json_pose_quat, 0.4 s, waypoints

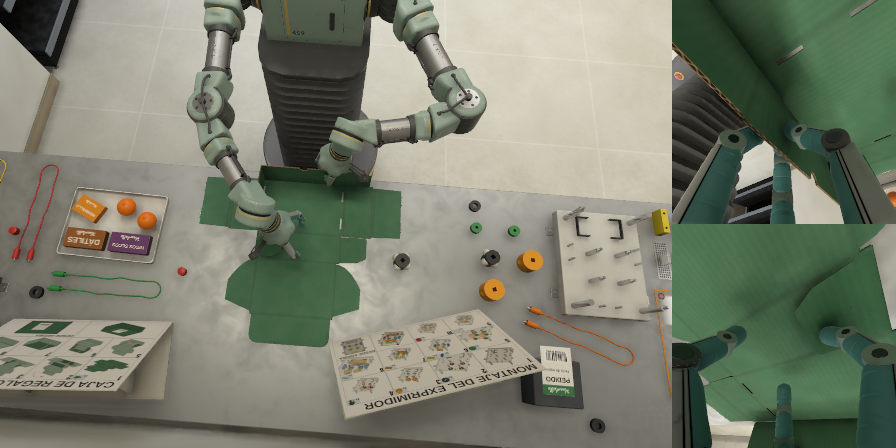R 654 -22 38, 1 26 -97, -87 -47 -13, 85, tips 0 -51 146, 43 25 146, -44 25 147. L 459 66 59, 0 -21 -98, 100 -2 0, 0, tips 0 7 146, 5 -6 144, -5 -6 146. Base. Camera 952 102 1149, -30 0 -95, -7 100 2
{"right": {"position": [0.654, -0.022, 0.038], "rotation": [0.114, -0.855, 0.502, 0.061], "gripper": 0.085, "thumb": [0.000, -0.051, 0.146], "index": [0.043, 0.025, 0.146], "middle": [-0.044, 0.025, 0.147]}, "left": {"position": [0.459, 0.066, 0.059], "rotation": [0.077, 0.712, 0.694, -0.075], "gripper": 0.000, "thumb": [0.000, 0.007, 0.146], "index": [0.005, -0.006, 0.144], "middle": [-0.005, -0.006, 0.146]}, "base": [0.000, 0.000, 0.000]}

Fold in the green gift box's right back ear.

{"right": {"position": [0.654, -0.020, 0.097], "rotation": [0.122, -0.855, 0.500, 0.064], "thumb": [0.000, -0.052, 0.146], "index": [0.043, 0.025, 0.147], "middle": [-0.044, 0.025, 0.146]}, "left": {"position": [0.460, 0.068, 0.051], "rotation": [0.073, 0.712, 0.694, -0.077], "gripper": 0.017, "thumb": [0.000, -0.012, 0.134], "index": [-0.015, 0.009, 0.128], "middle": [0.018, 0.010, 0.126]}}
